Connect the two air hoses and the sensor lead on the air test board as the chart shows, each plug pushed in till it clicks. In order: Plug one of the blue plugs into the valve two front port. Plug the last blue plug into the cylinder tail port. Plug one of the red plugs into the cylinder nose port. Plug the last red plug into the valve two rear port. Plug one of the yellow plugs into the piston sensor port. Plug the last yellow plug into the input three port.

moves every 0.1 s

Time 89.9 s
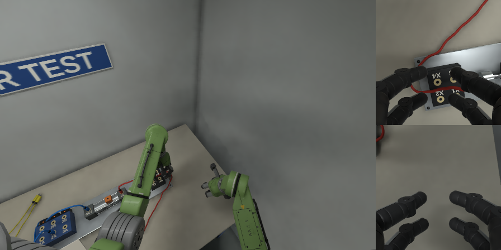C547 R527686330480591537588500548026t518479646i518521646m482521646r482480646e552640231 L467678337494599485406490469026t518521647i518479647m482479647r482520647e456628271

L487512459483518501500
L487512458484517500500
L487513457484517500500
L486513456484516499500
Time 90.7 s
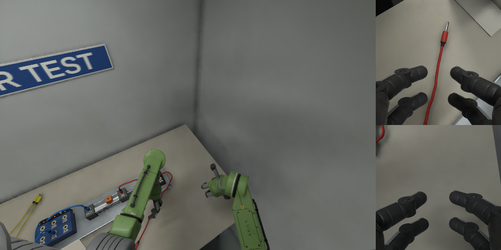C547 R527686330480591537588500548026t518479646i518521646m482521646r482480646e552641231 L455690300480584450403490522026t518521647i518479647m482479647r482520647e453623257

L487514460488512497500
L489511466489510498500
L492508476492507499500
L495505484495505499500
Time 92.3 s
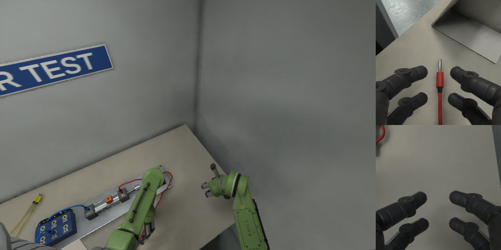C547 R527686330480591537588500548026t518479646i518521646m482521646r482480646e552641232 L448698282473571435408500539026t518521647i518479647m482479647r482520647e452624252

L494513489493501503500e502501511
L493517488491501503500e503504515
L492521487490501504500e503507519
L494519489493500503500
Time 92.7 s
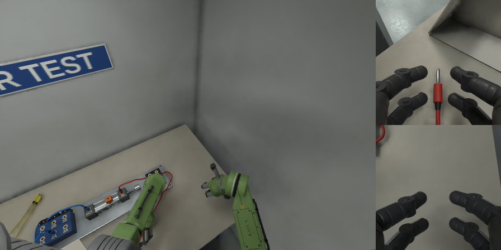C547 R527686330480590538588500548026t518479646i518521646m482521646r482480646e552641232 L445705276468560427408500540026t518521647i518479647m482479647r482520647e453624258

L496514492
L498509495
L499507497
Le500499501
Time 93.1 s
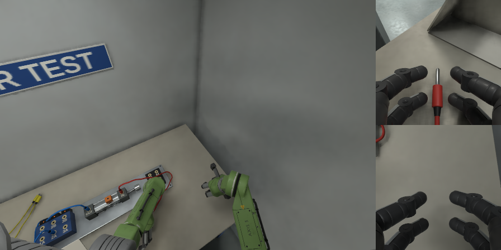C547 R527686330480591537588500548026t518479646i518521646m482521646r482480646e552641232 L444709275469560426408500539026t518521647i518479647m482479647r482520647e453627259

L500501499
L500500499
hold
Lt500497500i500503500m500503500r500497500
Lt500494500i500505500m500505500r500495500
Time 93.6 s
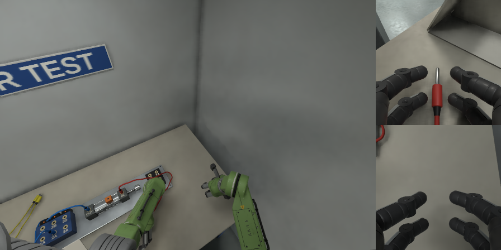C547 R527686330480591537588500548026t518479646i518521646m482521646r482480646e552641231 L444709275468560426408500540025t518520647i518480647m482480647r482520647e453627259

Lm500505500r500494500
Lt500494500i500505500m500505500r500494500
Lt500495500i500505500m500505500r500494500
Lt500495500i500505500m500505500r500494500
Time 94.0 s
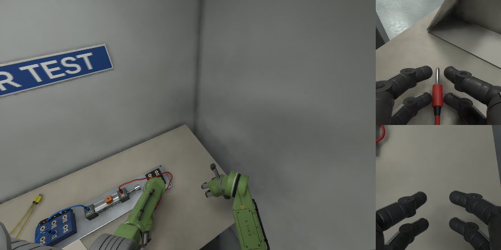C547 R527686330480591537588500548026t518479646i518521646m482521646r482480646e552641232 L444709275468560426408500540011t518513647i518486647m482486647r482515647e453627259

Lt500495500i500505500m500505500r500493499
Lt500495500i500505500m500501500r500498499
Lt500495500i500505500m500500499
Lt500496500i500505500
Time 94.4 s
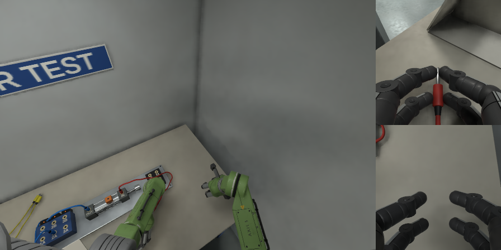C547 R527686330480591537588500548026t518479646i518521646m482521646r482480646e552641232 L444709275468560426408500540000t518507647i518491647m482486647r482514647e453627259

Lt500497499i500504499m500506498r500493498
Lt500490494i500515492m500518493r500481492
Lt500481488i500527483m500530484r500469483
Lt500476484i500534475m500538476r500462475
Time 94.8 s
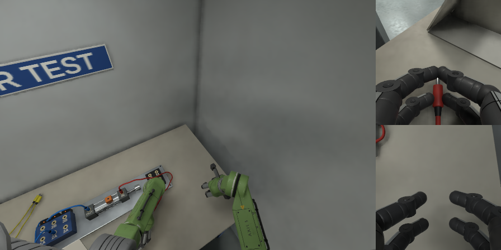C547 R527686330480591537588500548026t518479646i518521646m482521646r482480646e552641232 L444709275469560426408500539000t518504646i518494646m482488646r482512647e453627259

hold
Li500533477r500463476
hold
L500501500
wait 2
L501498499503497504500
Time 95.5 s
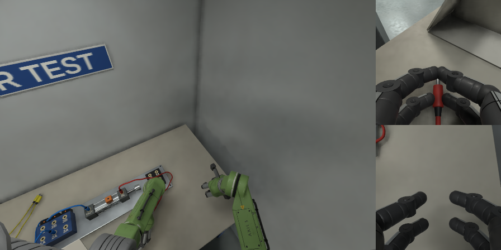C547 R527686330480590537588500548026t518479646i518521646m482521646r482480646e551641232 L444709275468560426408500540000t518504645i518494645m482489646r482512646e453627259

L502495498506493509500e501489499
L502490498509489515500
L503486498511486519500
L502485498513484522500
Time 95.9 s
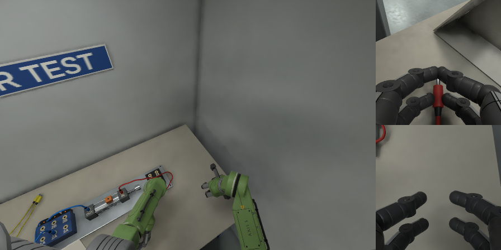C547 R527686330480591537588500548026t518479646i518521646m482521646r482480646e552641231 L445706275467562429406478525000t518504645i518494645m482489646r482511646e454622257

L500485498515483525500e499488490
L497485499516483527500e499490490
L494486501517483528500e499494489
L492487502519483530500e499495490
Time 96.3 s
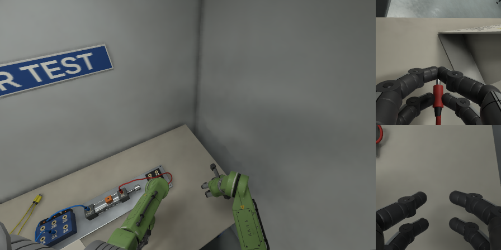C547 R527686330480591537588500548026t518479646i518521646m482521646r482480646e552641232 L444700275459564435419442493000t518504645i518494645m482489646r482511646e453618253

L490487503520483531500e499497491
L488487504521484530500e499497493
L485488505522484530500e498500493
L483487508523485529500e499500496
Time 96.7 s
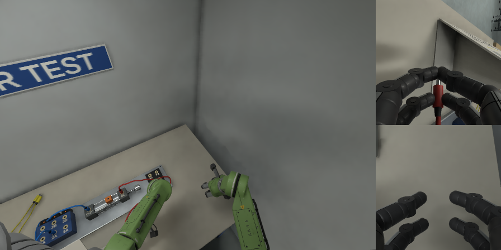C547 R527686330480591537588500548026t518479646i518521646m482521646r482480646e552641232 L439694277446562443456422456000t518504645i518494645m482489646r482511646e452617249

L480485512523486528500e499501499
L476482519523487527500e500502503
Re500501500 L473482524522488526500e501505506
L471479530521490523500
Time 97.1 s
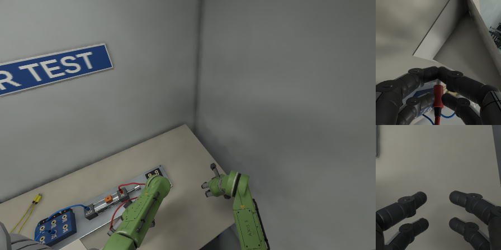C547 R527685330480590538588500548026t518479646i518521646m482521646r482480646e552641232 L428687285433555451497432427000t518504645i518494645m482489646r482511646e452617250

L469478533519491520500
L468477537517493517500
L467476540515494513500
L466475542513495510500
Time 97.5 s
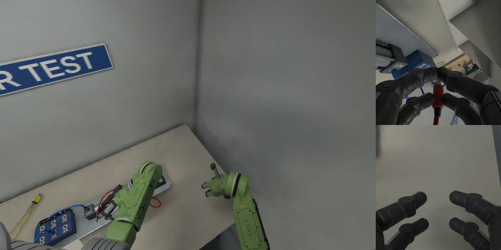C547 R527685330480590537588500548026t518479646i518521646m482521646r482480646e552641232 L415677300426549455522454414000t518504645i518494645m482489646r482511646e453619257

L466475542511496507500
L465475541511496505500
L464476539512494504500
L464479533513492502500
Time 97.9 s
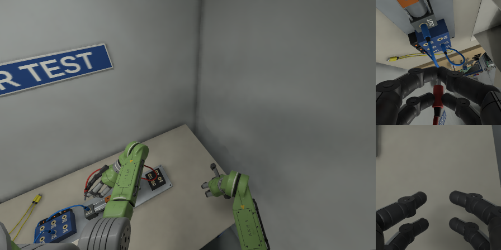C547 R527686330480591537588500548026t518479646i518521646m482521646r482480646e552641231 L400667317425550456533470410000t518504645i518494645m482489646r482511646e450619269

L464483526514491499500
L465487517514490496500
L467490510514488495500
L469494502513486495500
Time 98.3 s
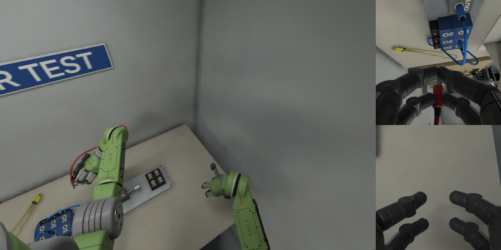C547 R527686330480591537588500548026t518479646i518521646m482521646r482480646e552641231 L386662325435561455547486413000t518504645i518494645m482489646r482511646e443615278

L472498497512485495500
L474501492511484495500
L476503488510483495500
L477504485508483495500
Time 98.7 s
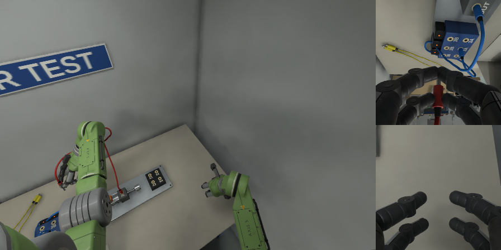C547 R527686330480591537588500548026t518479646i518521646m482521646r482480646e552641231 L375663322451572452566495425000t518504645i518494645m482489646r482511646e436612282

L478506483507482496500
L478507482506481497500
L479508481505480498500
L479509481504480499500
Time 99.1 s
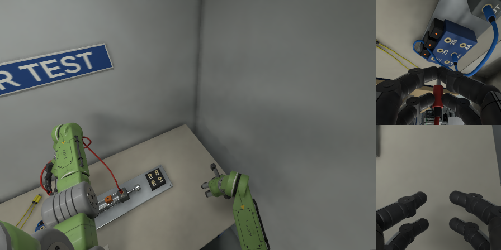C547 R527685330480591537588500548026t518479646i518521646m482521646r482480646e552641231 L366666315469579447584497446000t518504645i518494645m482489646r482511646e427609284

L479511481504480500500
Re500499501 L479515481503480501500e476500505
Re500498501 L481520483502481502500e476507505
L486526486500484502500
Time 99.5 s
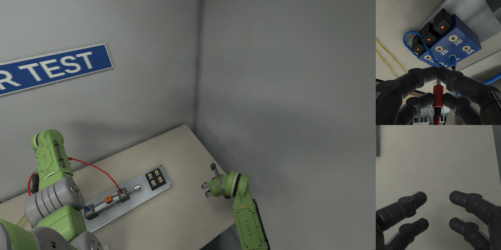C547 R527685330480591537588500548026t518479646i518521646m482521646r482480646e552640231 L357673308484580443596499472000t518504645i518494645m482489646r482511646e416608286

L492529490500488501500
L497525494500493501500
L500517497501497501500
Re500499501 L501508498e499507500
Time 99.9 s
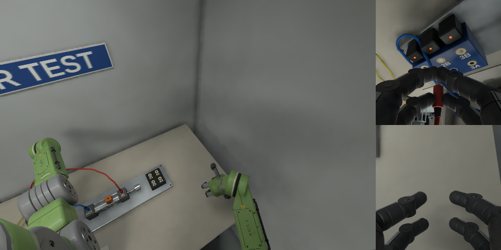C547 R527685330480591537588500548026t518479646i518521646m482521646r482480646e552640231 L355683305491580440599500485000t518504645i518494645m482489646r482511646e411610288

Re500498501 L501501498500500500500e500506500
L501499499500500500500
hold
hold
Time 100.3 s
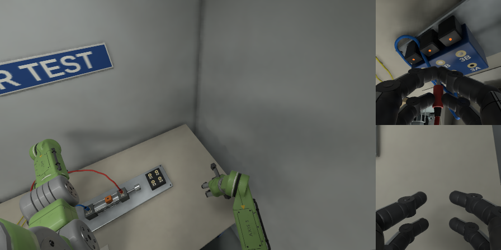C547 R527685330480591537588500548026t518479646i518521646m482521646r482480646e552640231 L355684305491580440599500485000t518504645i518494645m482489646r482511646e411611288

hold
hold
L502498499
hold
hold
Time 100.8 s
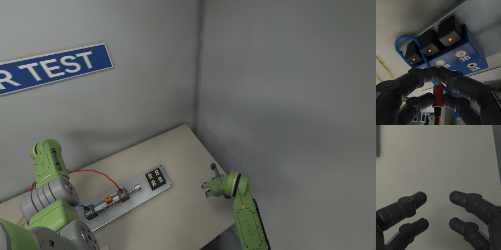C547 R527685330480591537588500548026t518479646i518521646m482521646r482480646e552640231 L355684305491580440599500485000t518504645i518494645m482489646r482511646e411611288

hold
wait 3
L501498498t500505499i500502497
Lt500514502i500492501
Lt500524506i500485505
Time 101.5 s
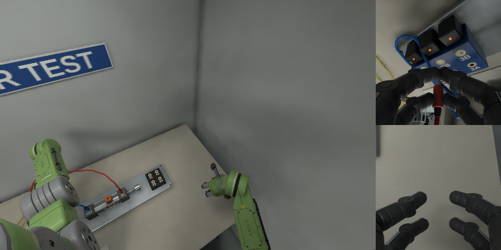C547 R527685330480591537588500548026t518479646i518521646m482521646r482480646e552640231 L355684305491580440599500485000t518509645i518493644m482489646r482511646e411611288

Lt500524505i500485505
Lt500524503i500485504
Lt500525500i500484503
Lt500525498i500484502
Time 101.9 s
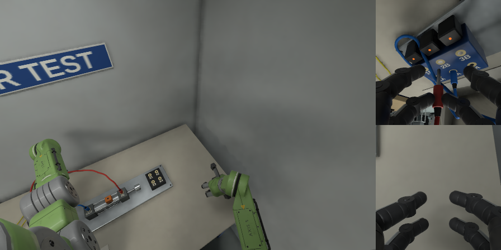C547 R527685330480591537588500548026t518479646i518521646m482521646r482480646e552640231 L355684305491580440599500485052t518542651i518474651m482489646r482511646e411611288

Lt500525496i500484501
Lt500518496i500484500
Lt500513497i500484499
hold
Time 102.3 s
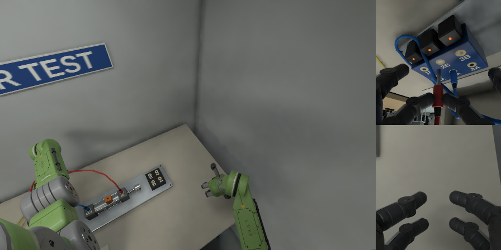C547 R527685330480591537588500548026t518479646i518521646m482521646r482480646e552640231 L355684305491580440599500485099t518568647i518454652m482489646r482511646e411611288

hold
hold
hold
hold
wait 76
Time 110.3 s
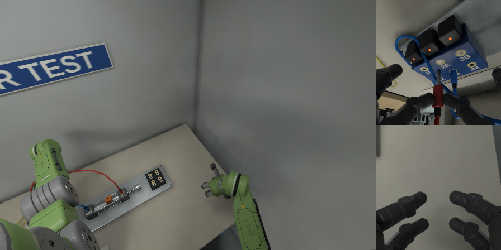C547 R527685330480591537588500548026t518479646i518521646m482521646r482480646e552640231 L355684305491580440599500485107t518571646i518448651m482489646r482511646e411611288

hold
hold
hold
hold
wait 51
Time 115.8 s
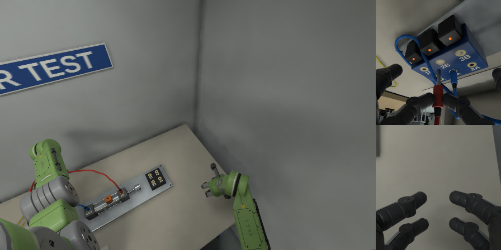C547 R527685330480591537588500548026t518479646i518521646m482521646r482480646e552640231 L355684305491580440599500485107t518571646i518448651m482489646r482511646e411611288

hold
hold
hold
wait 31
L501501499501500500500
